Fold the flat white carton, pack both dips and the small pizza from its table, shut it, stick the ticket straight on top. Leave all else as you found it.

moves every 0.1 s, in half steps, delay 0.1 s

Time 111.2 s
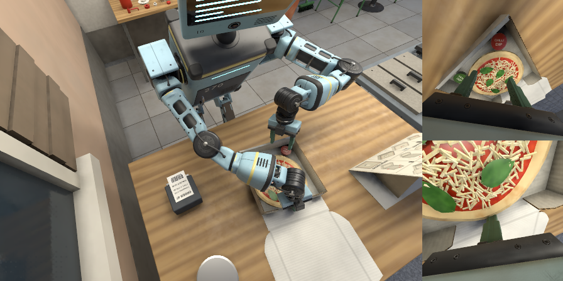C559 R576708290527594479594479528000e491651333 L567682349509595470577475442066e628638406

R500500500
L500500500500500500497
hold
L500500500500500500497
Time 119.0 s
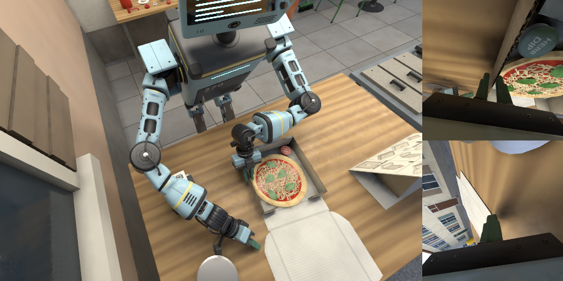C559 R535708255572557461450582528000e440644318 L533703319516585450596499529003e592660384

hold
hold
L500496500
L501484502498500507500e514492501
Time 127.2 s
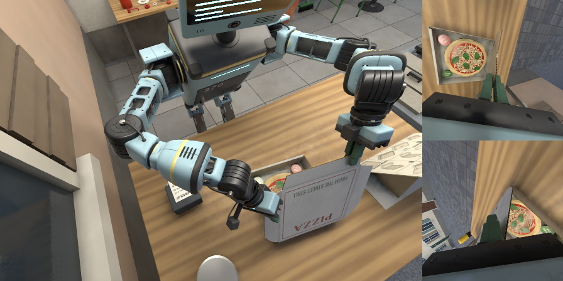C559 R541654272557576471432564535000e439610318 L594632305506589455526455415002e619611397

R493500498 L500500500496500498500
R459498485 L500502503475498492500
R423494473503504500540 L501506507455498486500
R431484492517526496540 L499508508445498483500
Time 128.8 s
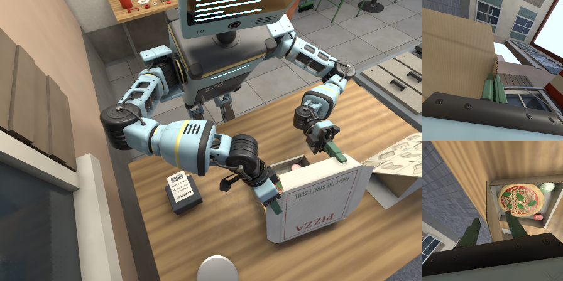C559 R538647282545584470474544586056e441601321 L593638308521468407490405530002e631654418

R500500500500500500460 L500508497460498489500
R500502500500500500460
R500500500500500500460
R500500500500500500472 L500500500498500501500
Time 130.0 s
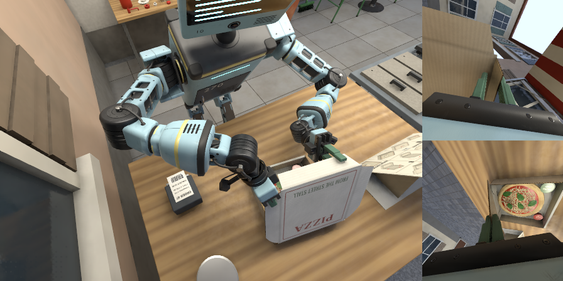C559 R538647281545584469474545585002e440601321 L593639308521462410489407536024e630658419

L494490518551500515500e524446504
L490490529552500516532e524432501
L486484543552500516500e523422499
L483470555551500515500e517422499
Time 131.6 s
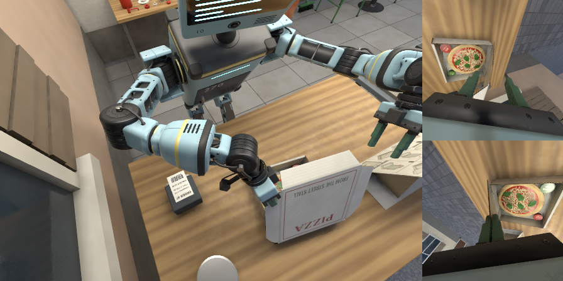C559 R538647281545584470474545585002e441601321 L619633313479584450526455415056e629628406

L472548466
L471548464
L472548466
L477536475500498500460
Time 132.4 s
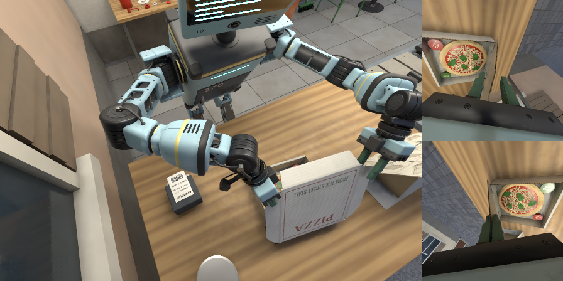C559 R538647282545584470474545585002e441601321 L611647303479584450527455415019e624633400

hold
hold
hold
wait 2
R502500496510524490500 L502496496502474512500
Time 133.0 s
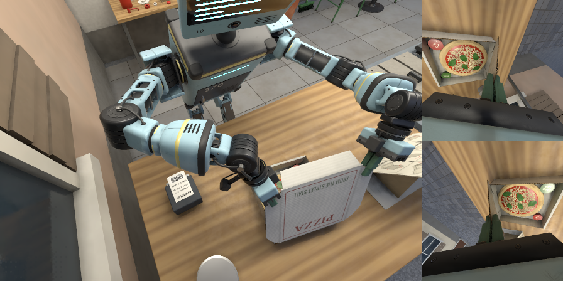C559 R538647282545584470474545585002e441601321 L611647303479584450527455415002e624634400

R504498492516550479500 L502494490503450526500
R505498491519562476500e505490503 L501494489503438529500
R507498489519564476500e514484504 L500496487503436529500
R510496490521566478500e524484504 L499496486503436529500
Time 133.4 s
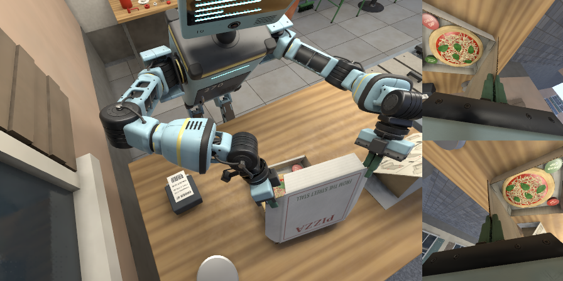C559 R539646280544581462516535592002e441599321 L611646301485581443566465433002e624635401

R511496488520566481500e529484504 L497496484504434527500
R513496487520568481500e539486504 L494496484504434527500
R513496487519568482500e548486505 L494498484506434526500
R514498491517568483500e548486507 L491500486503436523500
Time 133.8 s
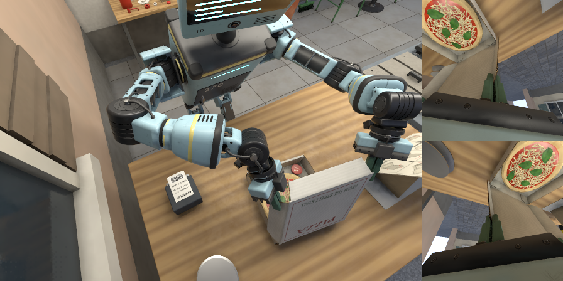C559 R542645278536581453562517576002e448596322 L611645297498581441595482472002e622635397

R512500495514566483500e549484509 L488502492501436523500
R511500501512566483500e549488509 L486504496498434523500
R509502505509566482500e550494508 L485504497497434521500
R509502505509566482500e553494511 L485504497495436519500
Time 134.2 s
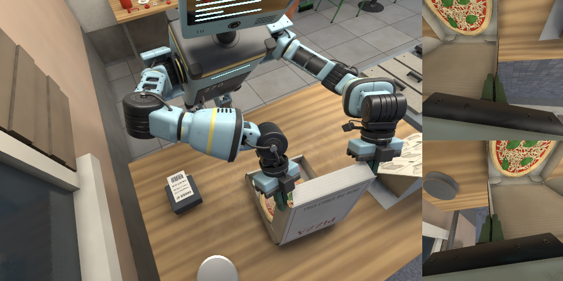C559 R544644277521580444592503539002e458593324 L609644296515581443598497521002e618635394

R508504509506562482500e549494512 L483506501494440518500
R500512531494538484500e518488509 L483516524485460510500
R489522556480514488500 L481526549476482499500
R483534571471502490500 L480538563470492491500e547562567
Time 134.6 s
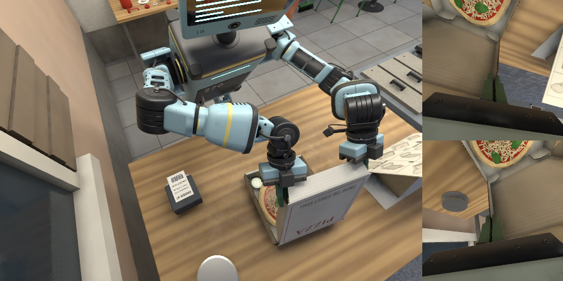C559 R544647283513574434599492510002e462591326 L605646301525574437589508545003e620642397

R483540571465500490500 L481546565467494491500
R485548567463498489500 L483554561464494491500
R485554564463498489500 L485560557463494489500
R486560561464500491500 L486566553465494490500
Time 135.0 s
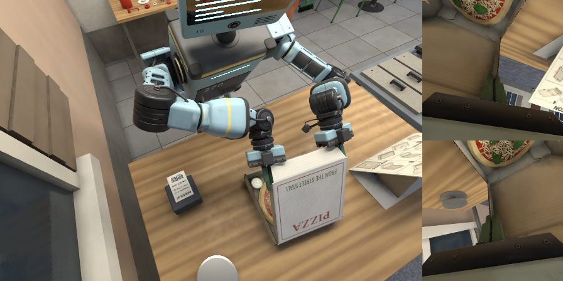C559 R539656296518550416598487513002e465592326 L601656315530550419590513542003e629657416

R487564557465500490500e568544501 L487570550465494490500
R491564549468498490500e568556501 L489570543468494493500
R493558542470498491500e553578492 L491566533472494494500
R494540528478490508500e529552494 L498546520487504485500
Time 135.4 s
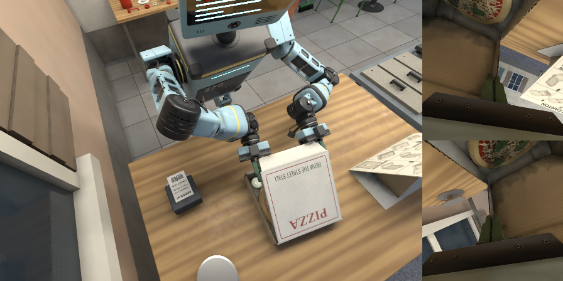C559 R537669306521524405597483517002e478605325 L598668324533522408591516537003e629670433

R495520512484478528522 L505524509506514469521
R495506504491478530500 L507512502513514471500
R500502503495484519500e487494497 L503510500507510484500
R495520512495494509500e494532489 L499520511499504493500e504500515
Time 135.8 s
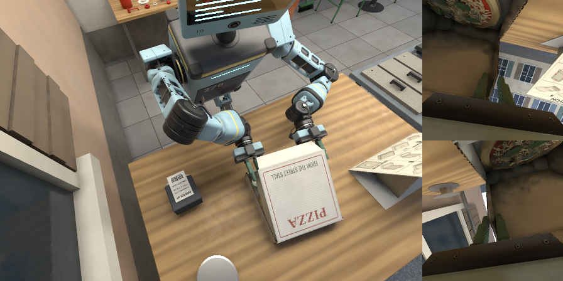C559 R535671307529519406595501530024e479605326 L599672326527519406596498528024e632668438

R490542529493498501500 L494542528495500497500e497516531
R488554539 L492554538e493522539
R486554540 L492556540e493522539
R471536521503500500500e488544489 L512536534503500500500e505500537
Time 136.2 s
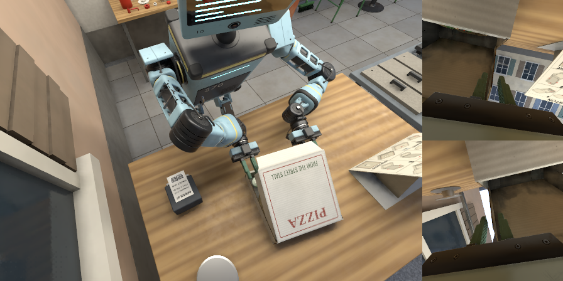C559 R533681314530516406595503531024e483617325 L597682333528516405596497528024e631671445

R452516498508500504500e437528471 L540516527508500501500e521472538
R446498469516504510500e404502465 L559496506518496500500e528452516
R455488449524506517500 L563486482528492500500
R464482437527508520500 L564482471534492500500
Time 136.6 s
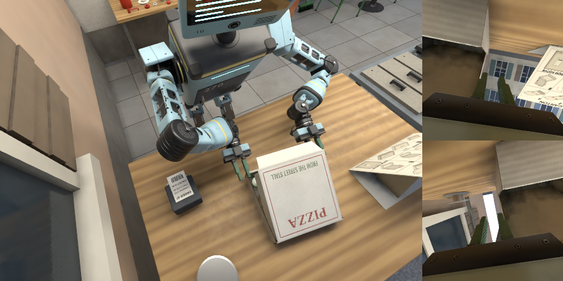C559 R523682309526529408595506529024e466617319 L608682334530528409595494530024e636663448

R465480438528508521500 L563482469536492499500
R476484458520506515500e435470497 L545486479526494500500
R489492483e470494499
R497500497503502500500e494500499
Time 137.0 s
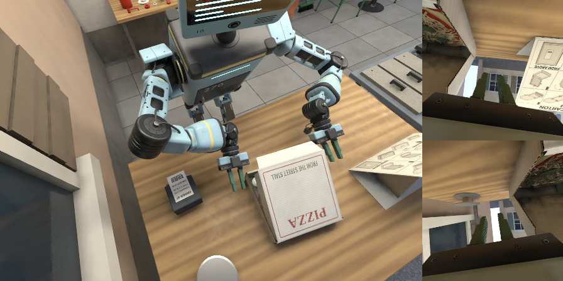C559 R518679301519544412596512527024e454610318 L617680330534544417594489532024e638657443

hold
R502498499
L500500500502500499500
hold
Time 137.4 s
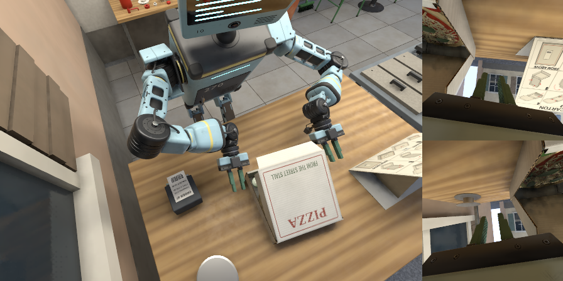C559 R518679301518544412596512526024e454610318 L617680330534544417594488532024e638657442

hold
R510500474511494494476e459512495 L495472504519514498540
R516502448521490488500e425516494 L489444509537530495500
R515502433527488486500e423506501 L485428510545538494500e516450494
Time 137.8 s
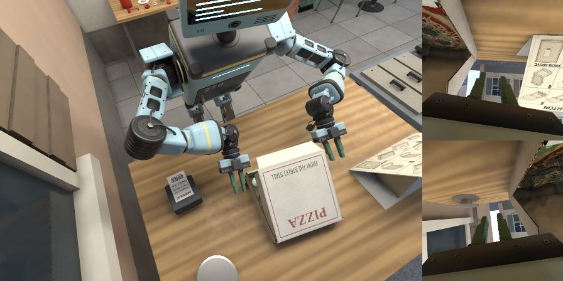C559 R520679295523550416595505530006e446612318 L616673331526554420596483520045e640649442

R519502432529486484500e437498505 L485432513549542496500e510436471
R524498428529484484500 L485428513550544495500
R523500424532484482500 L487416513553544492500
R525498414535482479500 L480410514562550493500
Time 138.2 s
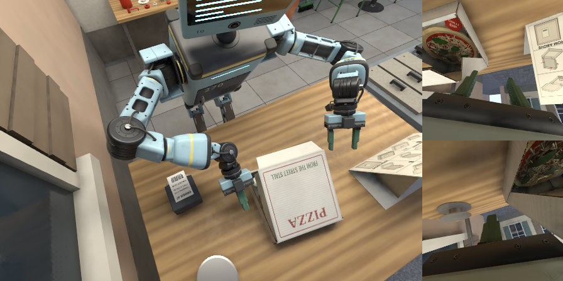C559 R525680280538563432591487539000e435612318 L613658333507580440596479482064e641635433

R524500418535484479500e495488504 L469424507556552493500e486454442
R521498434527486483500e508488501 L452458493541548493500e466454414
R519496448523488487500e512504498 L444488482531542493500e461468418
R517500452521490488500e512522493 L440496477525540492500
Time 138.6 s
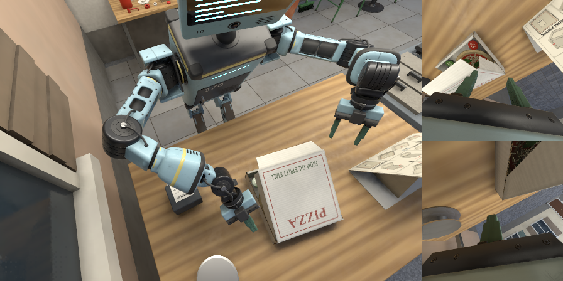C559 R529680265552570451584467543000e436611318 L604647333494595469581487443064e635625415

R532510453515494487500e528540490 L423498473529548491500
R550524457508498488500e548546489 L400496466536562491500e416454395
R561538460504500489500e565550491 L384500463541572490500e395430395
R561538460501500489500e570552494 L385500468539570491500e377420407
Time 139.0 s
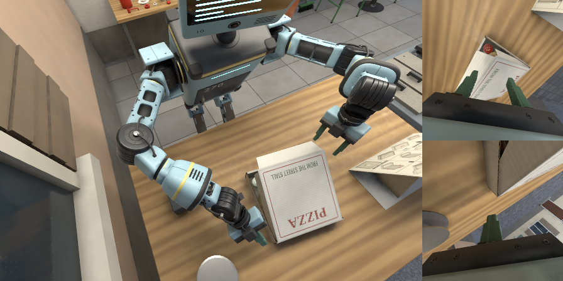C559 R539685256559569458580457542000e445621316 L584647326493600498548502412064e618615394

R562536462501500489500 L422498481526546494500e408446439
R562538465502500490500 L471498493510518497500
R564550486502500493500
R566562511
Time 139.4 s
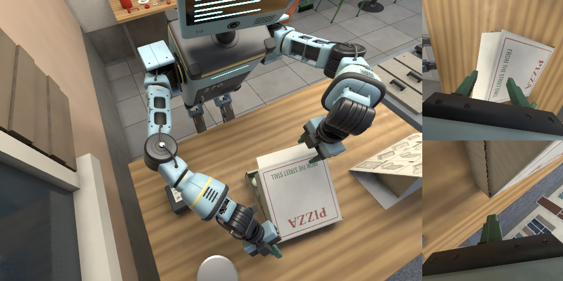C559 R552693249564565460577450541000e460635318 L574647323497599512529512405064e606608386

R545548517
hold
R500502500
hold
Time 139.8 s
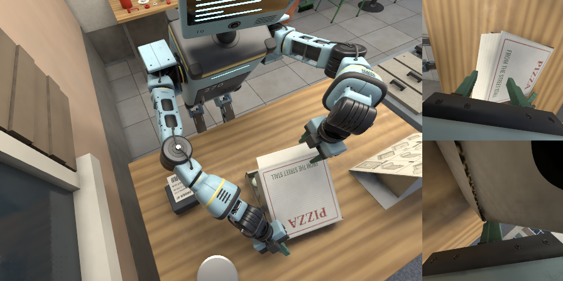C559 R558699251564565459576450541000e466639319 L574647323497599511529512405064e606608386

hold
hold
R499500508 L498526510497500500500
R496502514 L497550518
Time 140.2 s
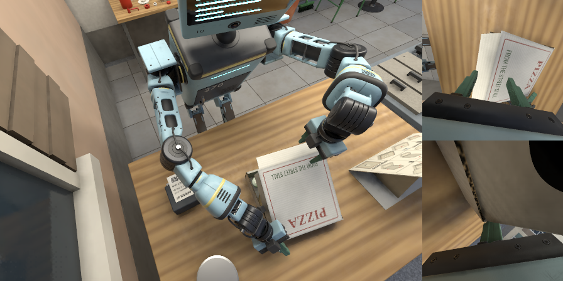C559 R558699252564565460576450541000e466638319 L574649324497599510529511405064e607609387

R494502518 L498560523
R496500517 L498558520497500500500
R497502513 L499556506496502498500e516524507
R498502504e502490499 L504550489493500498500e507518502
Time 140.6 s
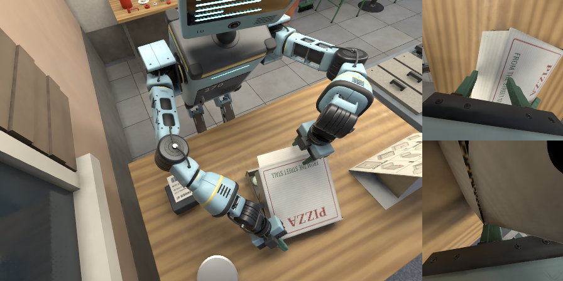C559 R557700255564565459577450541000e463636318 L574661327498600508529509405064e613616390

Re504492502 L506550482490500498500e506520501
L506552482486500496500
L506562485482500494500
L504562486478500495500
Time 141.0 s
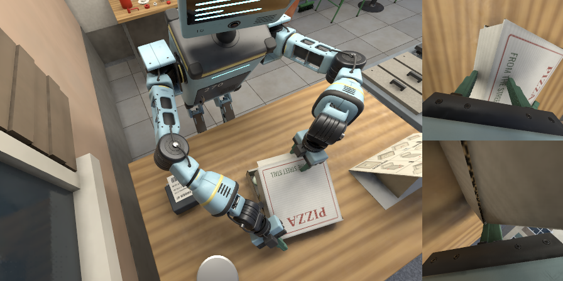C559 R556700255564565459577450541000e464635318 L575673324501600499528499404064e615621391

L502556490476498493500
L500552497476498493500
L500550503476500493500
L499546506475500492500e522516521
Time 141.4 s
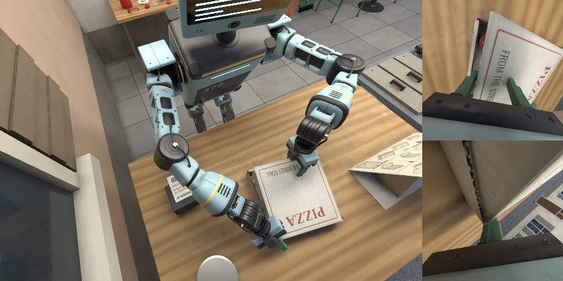C559 R556700255564565459577450541000e464635318 L575684324505598483528482406064e619626395

L498546507476500493500e517514517
L496542508481500495515
L494526518505498503500
L492510528535500510504
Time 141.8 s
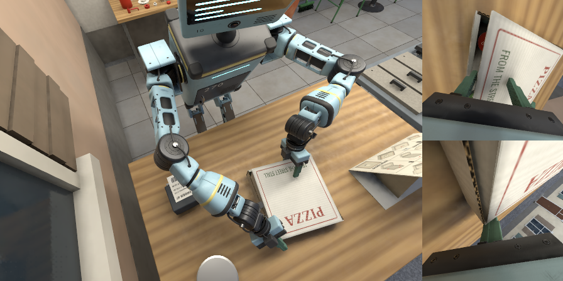C559 R556700255564565459577450541000e464635318 L574692327508596473528472408079e622629397

L495504519550500513500
L498512510551500515500
L499524498
L499534493
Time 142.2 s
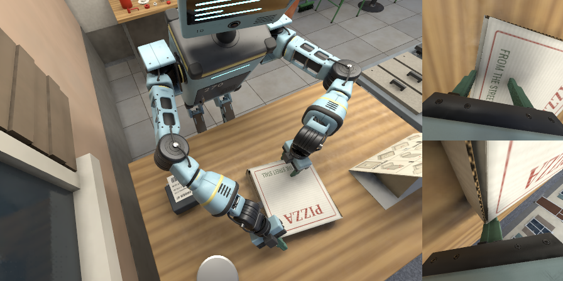C559 R556700255564565460577450541000e464635318 L573694329499600503529503404070e616631392

L502526496
L502510496497500500500
hold
L502506499
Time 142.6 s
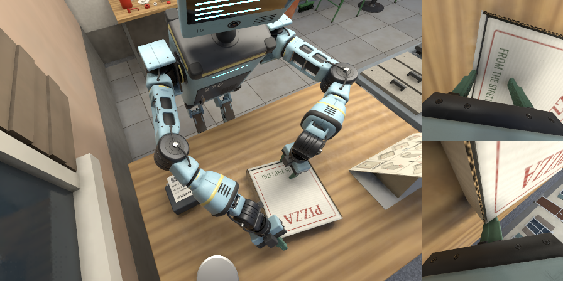C559 R556700255564565460577450541000e464635318 L573697329499600503529503404070e615633391

hold
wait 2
R488468505500504500500 L500468497
R479440512500506500500 L503436495496498498466e506460501
R484434534 L507436489482486484500
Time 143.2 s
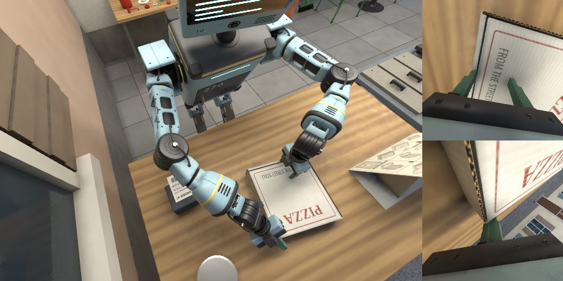C559 R555695255563565458577450540000e460627317 L573692328499600503529503404069e616629391

R495456563501500502500 L510464484467472470500
R508462579 L512482477460464463500
R514472579 L514494476461464462500
R511484551 L515496477461464462500
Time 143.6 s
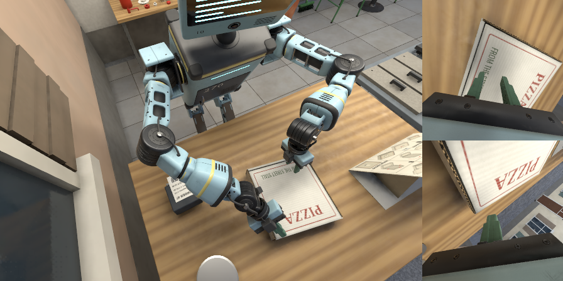C559 R554686269563566458578451539000e454619317 L576685324523596482545473415036e615623390

R504494517 L513496479460464463500
R501500502500500500500 L515494480460464463500
L513492481462466464500
L507494489477478478500e468498480
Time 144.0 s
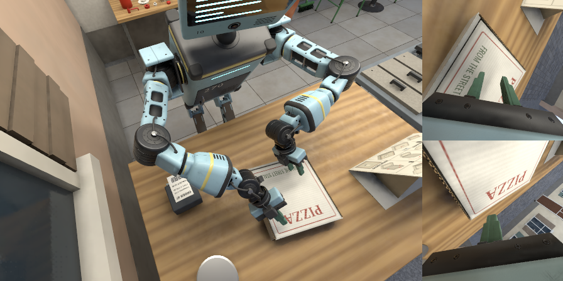C559 R555684273563565458578451539000e453619317 L579684320554577466552437442036e606623384

Le485496491
R500500500 L503500500499500498500
hold
L500500500500500500500
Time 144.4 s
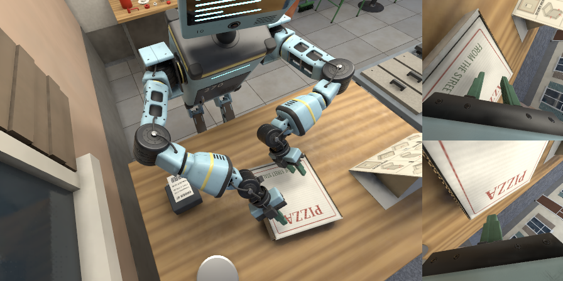C559 R555684274563565458578451539000e453619317 L579684319562570464550430449036e605622383

hold
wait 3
L498502501
hold
hold
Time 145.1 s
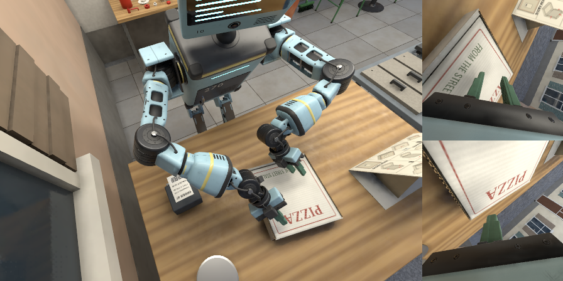C559 R555684273563565458578451539000e453619317 L579684319562570464551430450036e605622383

hold
B499500497
B496498489
B491496478
L498498501 B486495466
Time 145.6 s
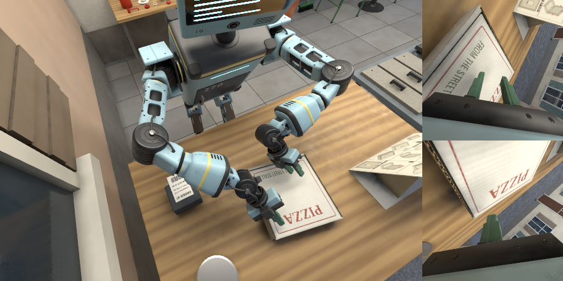C559 R549684273561566456579451536000e448619319 L574684318560570462549430448036e601622381

B481493455
B477492446
B474491438
B472490431
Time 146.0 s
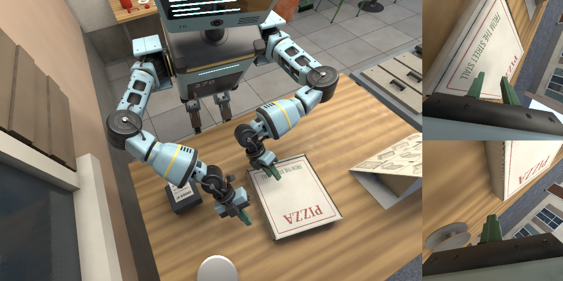C559 R515684274554565447584451524000e422619336 L547684314554570453540430441036e584622373

B470490426
B468490423
B468489422
B468489422
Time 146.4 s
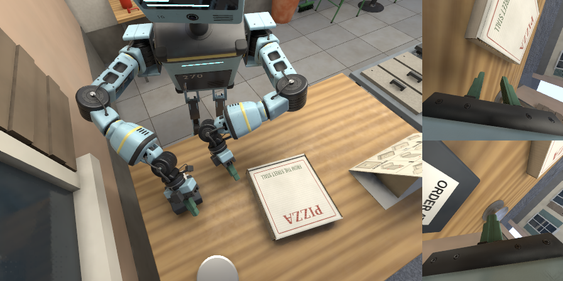C559 R466684285540565436587451504000e390619366 L507684317542570442526430433036e556622365

B469490424
B470490428
B473491435
B476492442
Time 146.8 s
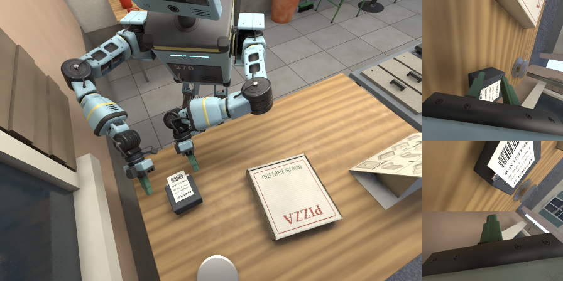C559 R424684306526565429586450485000e368619401 L470684328529570435511430429036e529622364

B480493451
B484494460
B489495471
B494497483
